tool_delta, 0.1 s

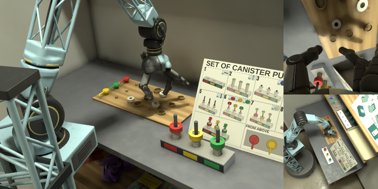R 3 671 1240, 0 100 -2, 88 1 48, 48, tips 0 -37 176, 30 124 157, 0 34 178, -30 125 157. Camera 1637, -5 48 88, 100 10 0

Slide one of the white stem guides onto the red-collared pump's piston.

R543535517499501494501t500500500m500500500r500500500
